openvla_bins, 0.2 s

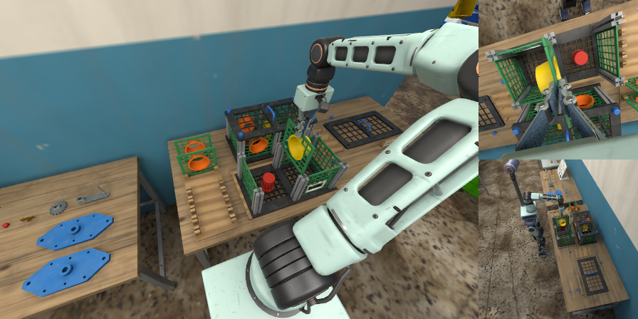R 232 -102 703, 1 64 77, -94 26 -21, 4. Base. Head -20 50. Camera 820, 0 -64 -77

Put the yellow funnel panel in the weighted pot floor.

128 139 141 128 128 128 0 128 128 128 128 128
